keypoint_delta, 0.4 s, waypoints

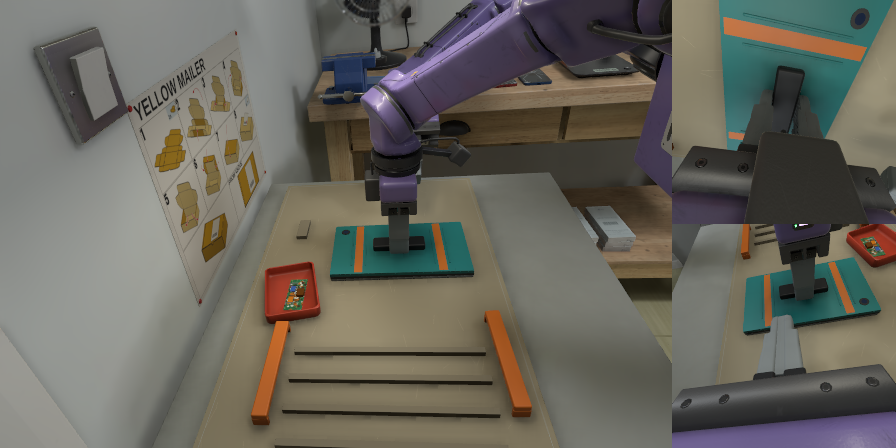R 98 358 678, -7 45 -89, -100 0 8, 0. L 56 407 564, 0 100 0, 8 0 100, 25. Base. Camera 449, -6 55 83, 99 10 0

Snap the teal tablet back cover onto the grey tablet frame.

R498501500500500501500500501 L500505500498500476502500525 B500500500
